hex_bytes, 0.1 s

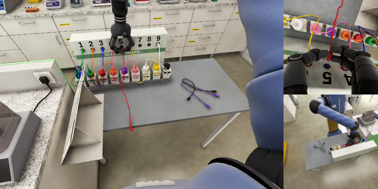R -124 473 738, -7 100 -1, -95 -7 -31, 4, tips 0 -16 159, 15 9 160, -15 11 160. Base. Camera 1507, 0 77 64, 100 0 0

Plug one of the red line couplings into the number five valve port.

7CB7FD7ED81680F7EEFFF8008008008007EE7F68007EF7F8800800800
